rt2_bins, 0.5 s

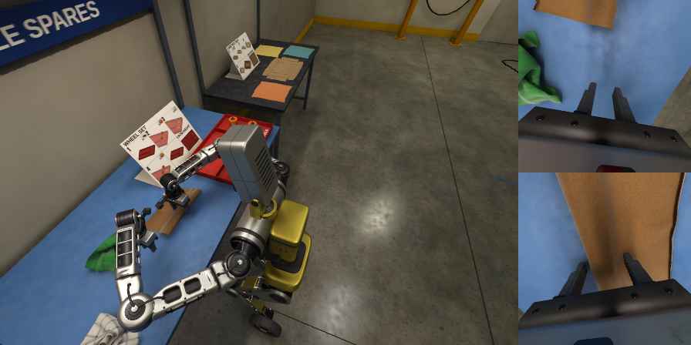R 466 5 20, 0 0 -100, 100 1 0, 66. L 431 243 103, 0 0 -100, -100 -1 0, 31. Base. Camera -131 475 1005, 25 -63 -74, -93 -37 0

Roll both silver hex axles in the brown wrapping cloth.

0 128 128 121 128 128 126 101 128 128 128 128 128 128 184 128 128 128
